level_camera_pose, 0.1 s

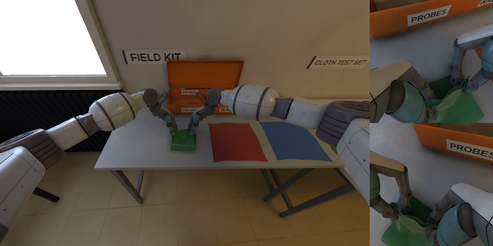R 34 585 502, -38 63 -68, -21 66 72, 0, tips 22 52 151, 30 69 154, 6 66 152. L -62 585 498, 37 62 -69, -22 -67 -71, 0, tips 22 -51 152, 31 -69 154, 6 -66 152. Base. Head 0 45. Camera 1448, 0 71 71, 100 0 0
R509646376462563432479566572000t500500500i500500500m500500500 L485646374537562431478433429000t500500500i500500500m500500500 B500500500 E500500

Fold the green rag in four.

Rt502517493i499488495m499498499 L485646375t502482493i499515494m500503499
